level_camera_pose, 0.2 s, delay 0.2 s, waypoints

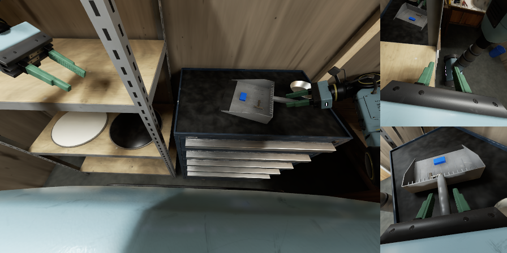R 437 414 412, -75 59 29, 37 1 93, 46. L -292 204 277, 75 64 -16, -21 0 -98, 46. Camera 1338, 0 83 55, 100 0 0
R609603353425559529537501593046 L427551319575564484479500402046

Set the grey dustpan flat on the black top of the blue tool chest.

R609596353427560534544502590046
